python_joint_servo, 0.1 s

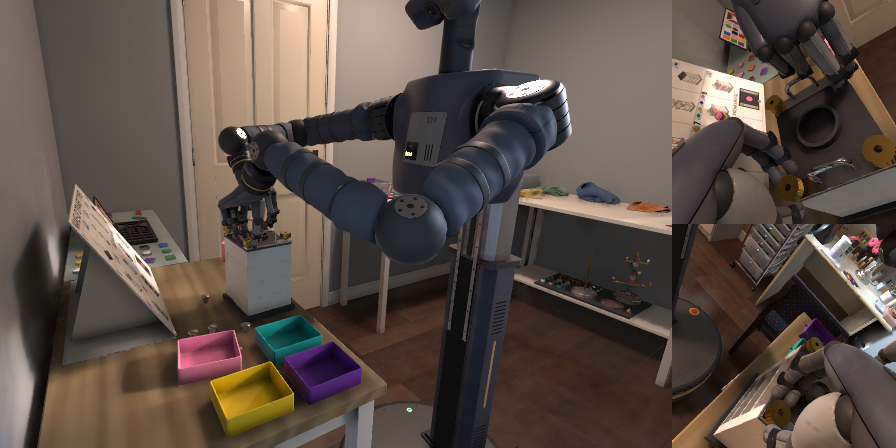R joints 70 61 -77 105 115 -76 -75, 427 -219 192, 1 0 -100, -37 93 0, 23, tips 15 28 124, 23 66 125, 6 66 124, -10 42 56, -22 42 51. L joints 60 15 -65 96 61 -71 2, 493 -86 191, -1 1 -100, -37 93 1, 24, tips 14 -27 125, 24 -67 125, 6 -65 124, -10 -41 58, -22 -41 52. Torso joints 758. Base. Camera 649 680 437, -41 -87 -26, -91 42 3
right.servo_j([1.223, 1.071, -1.346, 1.826, 2.008, -1.320, -1.301])
right.gripper.move(0.023)
right.move_thumb(0.015, 0.028, 0.124)
right.move_index(0.023, 0.066, 0.125)
right.move_middle(0.006, 0.066, 0.124)
right.move_ring(-0.010, 0.042, 0.056)
right.move_little(-0.022, 0.042, 0.051)
left.servo_j([1.051, 0.259, -1.142, 1.682, 1.058, -1.236, 0.041])
left.gripper.move(0.024)
left.move_thumb(0.014, -0.027, 0.125)
left.move_index(0.024, -0.067, 0.125)
left.move_middle(0.006, -0.065, 0.124)
left.move_ring(-0.010, -0.041, 0.058)
left.move_little(-0.022, -0.041, 0.052)
torso.move(0.758)
base.move(0.000, 0.000, 0.000)

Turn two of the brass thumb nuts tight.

right.servo_j([1.283, 0.925, -1.390, 1.698, 2.037, -1.596, -1.661])
right.gripper.move(0.021)
right.move_thumb(0.015, 0.031, 0.125)
right.move_index(0.023, 0.064, 0.126)
right.move_middle(0.006, 0.064, 0.125)
right.move_ring(-0.010, 0.040, 0.066)
right.move_little(-0.021, 0.039, 0.060)
left.servo_j([1.008, 0.219, -1.159, 1.799, 0.689, -1.401, 0.610])
left.gripper.move(0.021)
left.move_thumb(0.015, -0.030, 0.125)
left.move_index(0.024, -0.063, 0.125)
left.move_middle(0.006, -0.063, 0.125)
left.move_ring(-0.010, -0.040, 0.067)
left.move_little(-0.021, -0.039, 0.059)
torso.move(0.756)
